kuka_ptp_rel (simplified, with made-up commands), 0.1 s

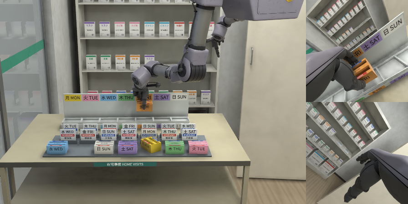R joints 65 13 7 124 25 -123, 768 -442 308, 25 -39 -89, 82 -40 41, 96, tips 15 -12 123, 26 105 124, 5 106 125, -16 106 122, -40 102 103. L joints 4 4 82 35 -46 -42, 511 228 131, 17 -10 -98, -87 46 -19, 50, tips 15 -12 124, 23 -78 126, 5 -78 125, -12 -42 56, -28 -39 51. Torso joints 805. Base. Camera -1065 1106 700, 82 -49 -30, -51 -86 0

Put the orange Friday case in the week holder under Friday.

R: PTP_REL {A1 -0.03, A2 0.02, A3 0.10, A4 0.12, A5 0.02, A6 -0.13}
L: PTP_REL {A1 0.77, A2 -0.06, A3 -1.98, A4 0.83, A5 0.86, A6 -0.96}
L: GRIP(35.7)
